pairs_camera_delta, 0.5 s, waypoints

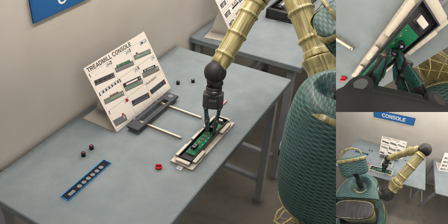R 177 58 1864, -3 92 39, 99 8 -12, 16. Base. Camera 1171, 0 -82 -57

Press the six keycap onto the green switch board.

position x=+0 y=+0 z=+0 rotation rx=-0.2 ry=+0.0 rz=+0.0 grip=+13 | base forward=+0 left=+0 turn_left=+0.0
